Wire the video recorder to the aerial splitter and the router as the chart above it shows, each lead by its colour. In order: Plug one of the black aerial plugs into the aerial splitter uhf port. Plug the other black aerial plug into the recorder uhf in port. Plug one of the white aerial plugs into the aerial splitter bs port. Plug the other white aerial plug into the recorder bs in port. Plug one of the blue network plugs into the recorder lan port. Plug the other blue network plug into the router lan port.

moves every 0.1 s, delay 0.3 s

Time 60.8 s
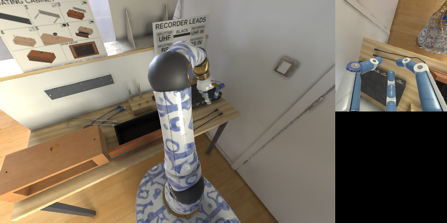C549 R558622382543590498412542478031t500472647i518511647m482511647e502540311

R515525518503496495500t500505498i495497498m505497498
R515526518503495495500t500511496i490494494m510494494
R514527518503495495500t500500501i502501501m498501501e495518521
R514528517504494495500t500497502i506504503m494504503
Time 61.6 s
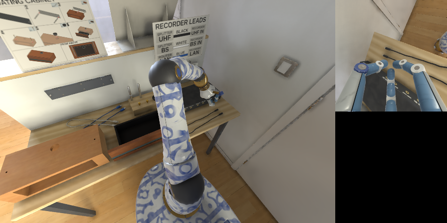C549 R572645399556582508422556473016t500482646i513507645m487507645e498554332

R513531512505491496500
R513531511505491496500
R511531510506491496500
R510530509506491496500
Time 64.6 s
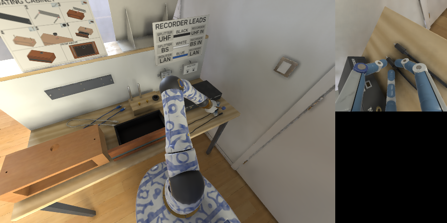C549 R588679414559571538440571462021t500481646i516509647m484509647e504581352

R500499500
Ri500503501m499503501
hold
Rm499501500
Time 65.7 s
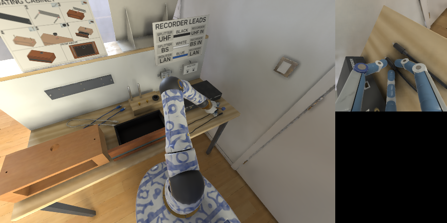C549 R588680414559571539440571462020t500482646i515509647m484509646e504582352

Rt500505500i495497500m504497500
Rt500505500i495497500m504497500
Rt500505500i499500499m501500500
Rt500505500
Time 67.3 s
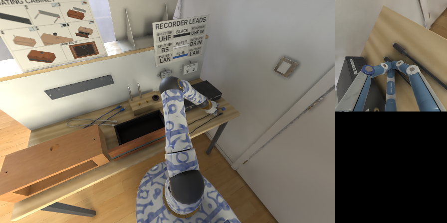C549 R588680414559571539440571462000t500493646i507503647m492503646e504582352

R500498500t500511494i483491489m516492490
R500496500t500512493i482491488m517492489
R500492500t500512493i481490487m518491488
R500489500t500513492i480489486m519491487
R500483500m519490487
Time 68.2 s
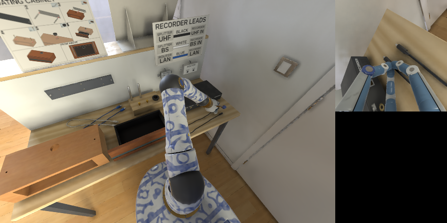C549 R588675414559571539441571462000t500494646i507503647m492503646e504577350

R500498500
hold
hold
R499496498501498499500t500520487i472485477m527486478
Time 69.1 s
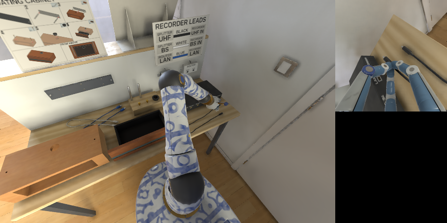C549 R587667413559569542443572461000t500495645i507503647m492503646e503571347

R483472490507485492500t500523484i467482470m532483472e483487485
R481471492506485492500t500523483i467482469m532483471e486485484
R478469493505484492500t500524483i466481468m533483470e487485482
R475469495504484492500t500525482i465481467m534482469
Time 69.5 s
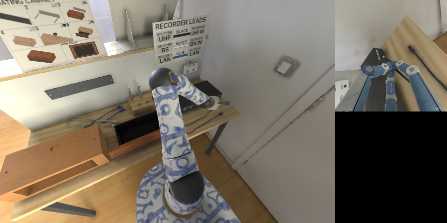C549 R581655408553558562460582458000t500495645i507503647m492503646e493564339

R473469497503483492500t500525481i465480465m534482467
R470469500502483492500t500526480i464480464m535481466
R466470503501483492500
R463471507499483493500
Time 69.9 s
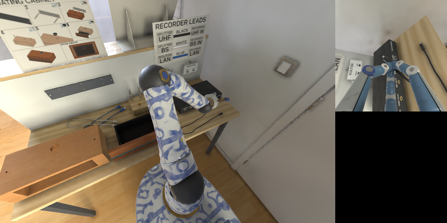C549 R572643406545548575478587457000t500496645i507503647m492503646e489559333

R460474512497483494500
R458477516496483495500
R456482521494483496500
R456487524492484498500
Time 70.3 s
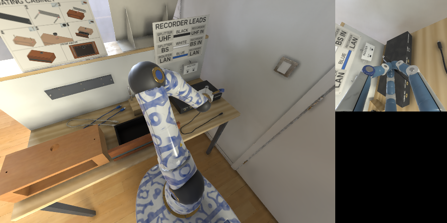C549 R557630407530543585499589455000t500496645i507503647m492503646e486550321

R457493528491485499500
R459498532490486500500
R462505535490487502500
R465510537490488503500
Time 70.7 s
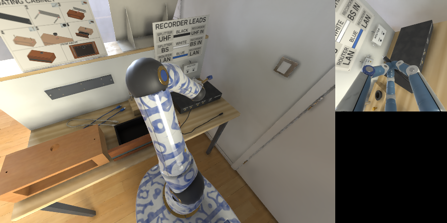C549 R538623416512550586516584449000t500496645i507503647m492503646e490543311

R468516538490489504500
R470520539490489504500e491530540
R473524539491490505500
R475528539492491505500
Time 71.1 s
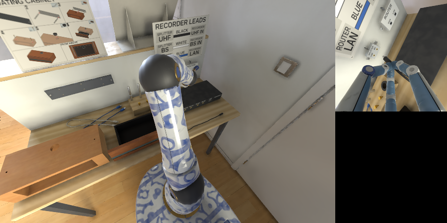C549 R520625430495562578526577441000t500496644i506503647m493503646e496544317

R479529537493493505500
R482528534493494505500
R487522525495495504500
R492515516498496503500
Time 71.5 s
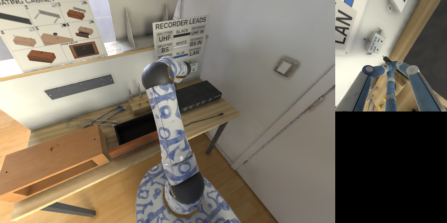C549 R506636448479573566531569434000t500496644i507503647m492503646e493563338

R496508507
R499504502500500501500
hold
hold
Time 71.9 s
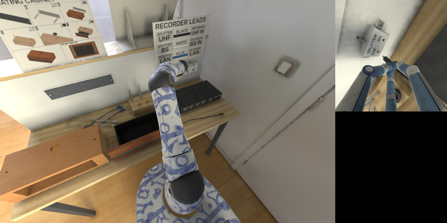C549 R501644457472576559533565432000t500496644i507503647m493503646e495573346

hold
hold
hold
R498499503
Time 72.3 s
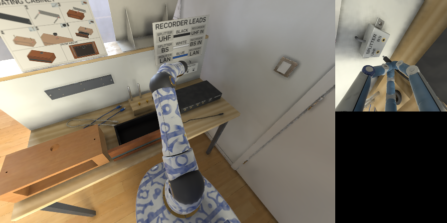C549 R501645458472576559532566432000t500496644i507503647m493503646e495574346

R495500507499499499500
R493501510498499499500
R492501511498499499500
R494500509
R496500506
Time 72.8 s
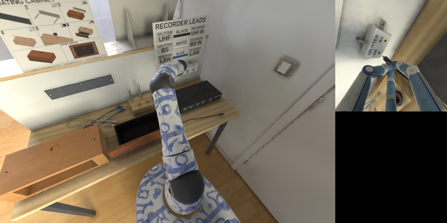C549 R499645460472576558534564431000t500496644i507503647m493503646e495575347

R498500504
R499499503
R499499502
hold
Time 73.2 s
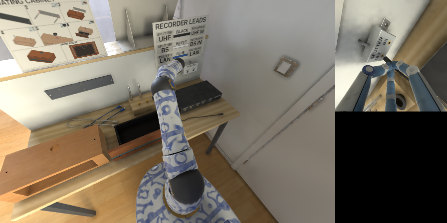C549 R497646463472577557534563431000t500496644i507503647m493503646e496580350

R499500501
hold
hold
hold
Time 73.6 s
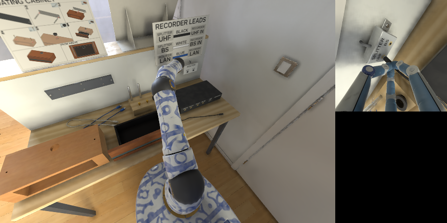C549 R497645464472577557534563431000t500496644i507503647m493503646e496581350

hold
R497500502503500493500
R494500503507500486500
R492500504509500484500t500525481
R492501505509500483500
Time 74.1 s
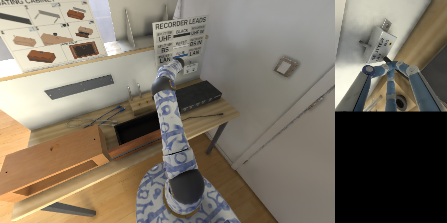C549 R497645464472577557534563431000t500496644i507503647m493503646e496581350

R492501506509500483500
R492501506508500485500
R494501508503500497500i463478463
R496500510496500510500
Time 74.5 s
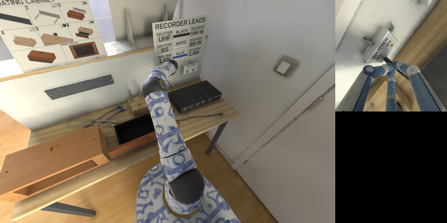C548 R496646464489575565548561437000t500498644i507504647m493505646e486580347

R497500511493500516500m535478465
R497500512493500517500t500522483
R497501512494500518500t500521483
R496501512494499517500i463475462
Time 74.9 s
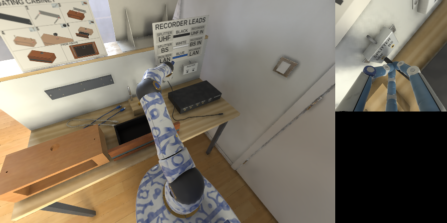C548 R495645465491576565550560437000t500500643i507507648m493507647e486581348

R495501511497499512500
R493501511i463474461
hold
Rt500518485
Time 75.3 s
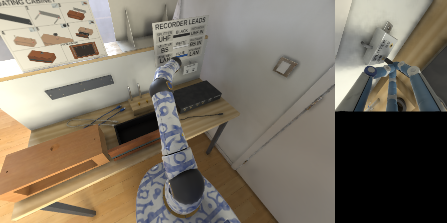C548 R496645466476579556537561430000t500502642i507508648m493509647e495584352

hold
hold
R490501509506500494500
R488501508509500487500
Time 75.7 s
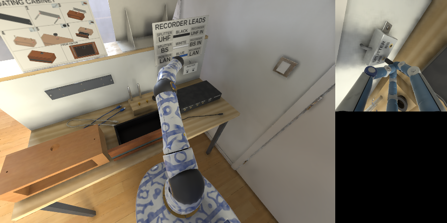C548 R496645466473579555535561429001t500503641i507509648m493510647e497585353

R487500507511500484500
R488501507511500484500
R488501507510500484500
R488501508509500486500
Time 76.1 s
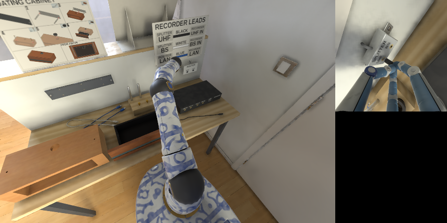C548 R496645466480578559541561432002t500503641i507509648m493510647e492583351

R490500509504499498500
R493500510498499510500
R499500509494500516500
R501499508494500518500
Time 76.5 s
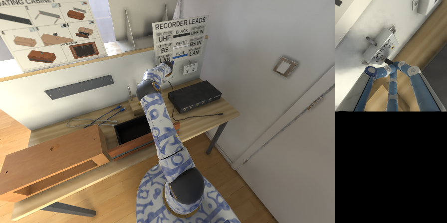C548 R495646466498574568555557439002t500503641i508509649m493510647e481582346

R500500508493499518500
R500500508494499517500
R499500507497500511500m535475464
hold
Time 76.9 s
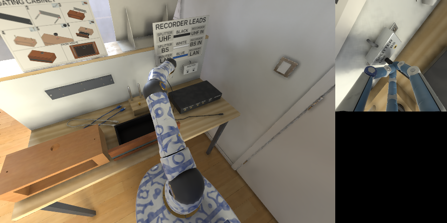C548 R495645467484577562544561434000t500503641i507507648m493509647e489583350

R497501506
hold
hold
R499501502
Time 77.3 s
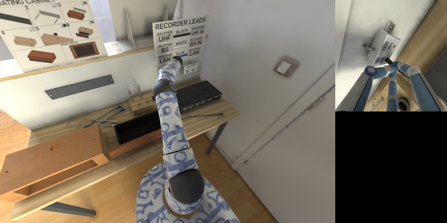C548 R495645467473578556535562430000t500503641i507507648m493509647e497586353

R501501499
R501500499
Ri463477462
hold
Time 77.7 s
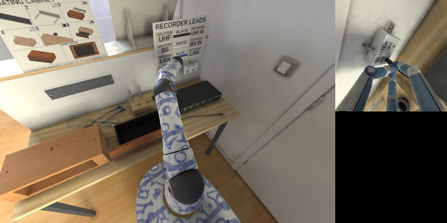C549 R495645466472578556535563430000t500502641i507506648m493508647e497585353

hold
hold
R501500500
hold
Rm535477465
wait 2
Rt500516487i466479467m532479469
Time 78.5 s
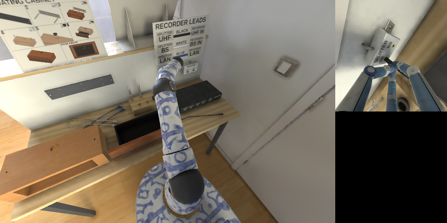C549 R496646466472577557534563431000t500501642i507505648m493507647e497584352

Rt500503496i481488483m518487485
R500499500t500487503i501500496m498498497
Rt500481505i509504499m491503500
R500499500i509505500m491504501
hold
Rm497502501
hold
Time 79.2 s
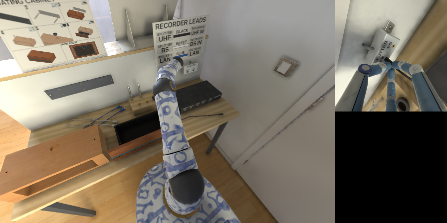C549 R496645466472577557534563431009t500487645i511506645m489506645e496584352

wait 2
R500498499
R501495498
R503490495
R504484492
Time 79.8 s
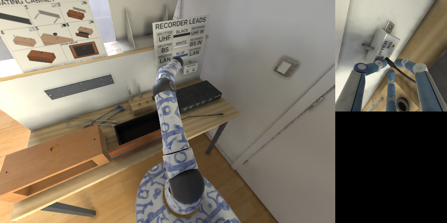C549 R496645466472577557534563431021t500481646i516509647m484509647e496584352

R507479489499502500500
R511477487499505500500
R516478485499510499500
R520480482498514499500
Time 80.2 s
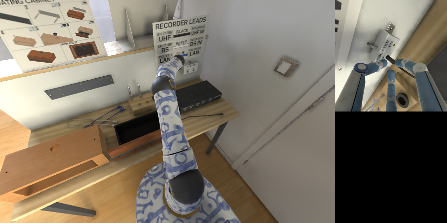C549 R497640463472577557534563431021t500481646i516509647m484509647e496580350

R524483481498517498500
R527487480498518497500
R529490478498519497500
R531493477498519498500
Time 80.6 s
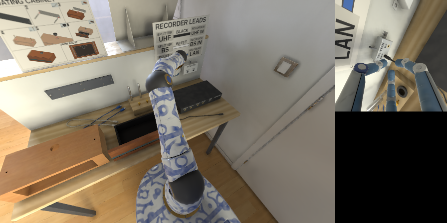C549 R505631457482578559523562425021t500481646i517509647m484509647e492571344

R532497476498519497500
R533500475499519497500
R534503474499519497500
R535505474499519496500
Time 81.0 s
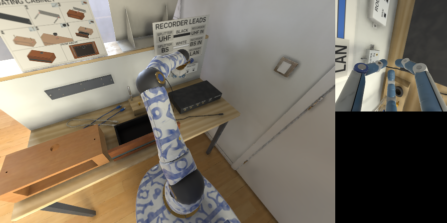C549 R518627447501580560503560420021t500481646i517509647m484509647e487564337

R536509474500519496500
R535511474501518497500
R536514474501519497500
R536516474501519497500
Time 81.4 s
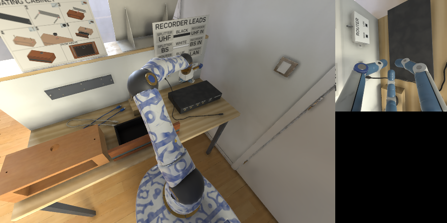C549 R534629436521580557483560422021t500481646i517509647m484509647e481563332

R534518476501519497500
R535520476501519497500
R534522477502519497500
R533524478502519498500
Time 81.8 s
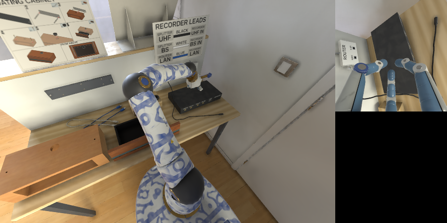C549 R549635425538577551465563430021t500481646i517510647m484509647e477565332

R532525480502519498500
R531527482503518498500
R529528484503518498500
R527529486503518499500
